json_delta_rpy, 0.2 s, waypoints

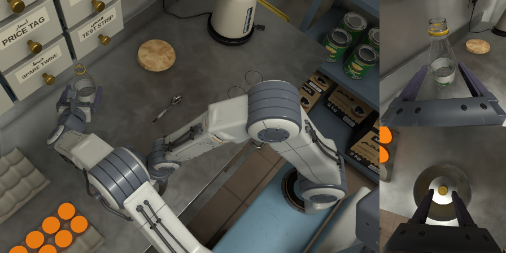R 628 71 928, 22 12 -97, 22 -97 -7, 46. L 945 5 993, 61 -67 -42, -74 -67 0, 80. Camera 365 294 1929, 26 -39 -88, -74 -67 8

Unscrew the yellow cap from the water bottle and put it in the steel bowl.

{"right": {"position": {"x": -3.2, "y": -1.3, "z": 48.4}, "rotation": {"roll": 4.3, "pitch": -5.7, "yaw": -0.2}, "grip": 0.62}, "left": {"position": {"x": -38.0, "y": 41.4, "z": 26.8}, "rotation": {"roll": 0.1, "pitch": 0.2, "yaw": -0.1}}}
